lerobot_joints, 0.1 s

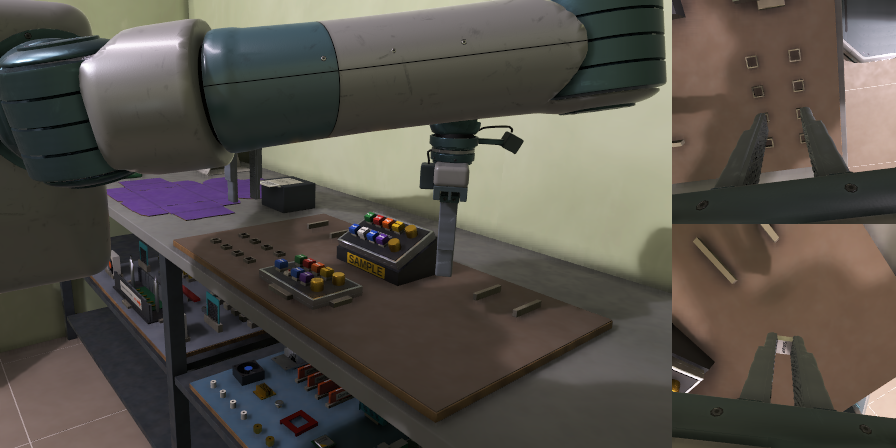R joints 102 41 -106 107 -84 80 114, 589 -214 101, 0 -1 -100, -76 -65 0, 18. L joints 93 52 -86 126 95 -94 -15, 486 240 137, 0 0 -100, -100 0 0, 40. Torso joints 659. Base. Camera -46 -742 397, 59 75 -28, 79 -61 3
{"right_j1.pos": 102.3, "right_j2.pos": 41.0, "right_j3.pos": -106.0, "right_j4.pos": 106.9, "right_j5.pos": -84.0, "right_j6.pos": 80.0, "right_j7.pos": 113.5, "right_grip.pos": 14, "left_j1.pos": 92.6, "left_j2.pos": 51.7, "left_j3.pos": -85.5, "left_j4.pos": 126.1, "left_j5.pos": 94.8, "left_j6.pos": -94.0, "left_j7.pos": -15.4, "left_grip.pos": 31, "t1.pos": 658.5, "forward.pos": 0.0, "left.pos": 0.0, "turn_left.pos": 0.0}

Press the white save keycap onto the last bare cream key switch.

{"right_j1.pos": 101.8, "right_j2.pos": 37.0, "right_j3.pos": -104.2, "right_j4.pos": 111.0, "right_j5.pos": -83.9, "right_j6.pos": 79.8, "right_j7.pos": 92.7, "right_grip.pos": 7, "left_j1.pos": 92.0, "left_j2.pos": 54.6, "left_j3.pos": -85.6, "left_j4.pos": 126.4, "left_j5.pos": 94.1, "left_j6.pos": -94.2, "left_j7.pos": -18.1, "left_grip.pos": 31, "t1.pos": 659.9, "forward.pos": 0.0, "left.pos": 0.1, "turn_left.pos": 0.0}
